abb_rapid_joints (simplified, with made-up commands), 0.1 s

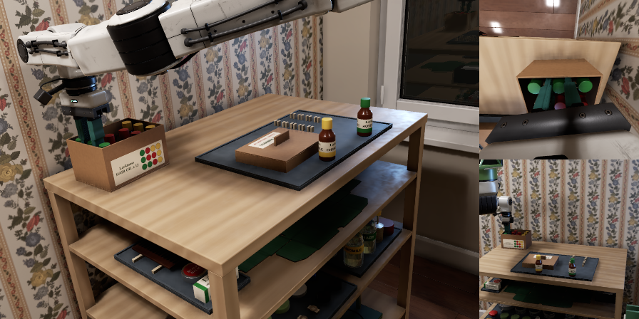R joints -47 75 81 51 -72 -88 73, 929 192 94, 0 0 -100, 97 23 0, 23. Torso joints 431. Base. Camera 50 644 412, 64 -67 -38, -74 -66 -8
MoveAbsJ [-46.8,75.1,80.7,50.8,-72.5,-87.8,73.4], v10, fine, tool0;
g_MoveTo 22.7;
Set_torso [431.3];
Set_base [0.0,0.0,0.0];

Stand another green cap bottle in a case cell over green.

MoveAbsJ [-46.8,75.1,80.8,50.8,-72.5,-87.8,73.4], v10, fine, tool0;
g_MoveTo 37.7;
Set_base [0.1,0.1,0.0];
